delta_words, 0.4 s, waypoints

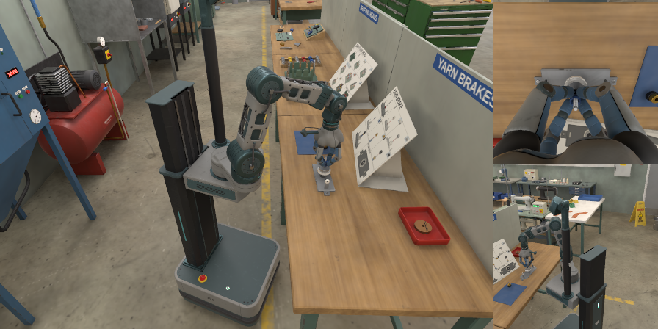R 290 735 970, 0 100 0, 74 0 68, 14, tips 0 -17 157, 16 0 157, 0 16 157, -18 0 157. Base. Camera 827, -3 61 79, 100 4 0

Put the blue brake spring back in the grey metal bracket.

R down 11 tipaway 0 close 14t500505498i491500495m500492496r508500496
